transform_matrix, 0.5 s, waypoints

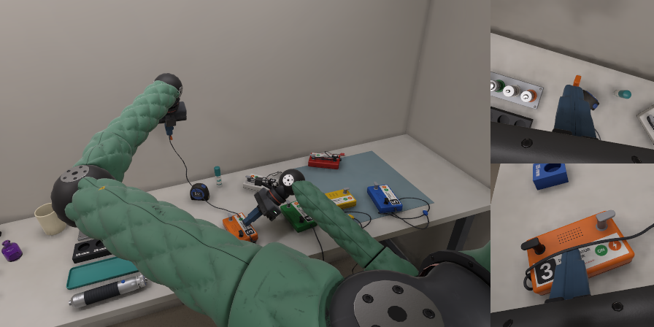R 797 231 43, 1 80 -60, 100 -1 0, 0. L 1056 422 312, 44 13 -89, 9 -99 -10, 0. Camera -66 406 845, 82 -18 -54, -26 -96 -8
right matrix: 0.002 1.000 0.009 0.797 0.601 -0.008 0.799 0.231 0.799 0.004 -0.601 0.043; gripper: 0.000
left matrix: 0.895 0.089 0.436 1.056 0.037 -0.991 0.125 0.422 0.444 -0.096 -0.891 0.312; gripper: 0.000

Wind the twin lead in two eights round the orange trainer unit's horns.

right matrix: 0.006 1.000 0.006 0.797 0.614 -0.009 0.789 0.231 0.789 -0.001 -0.614 0.034
left matrix: 0.902 0.090 0.422 1.006 0.034 -0.990 0.137 0.535 0.430 -0.109 -0.896 0.318
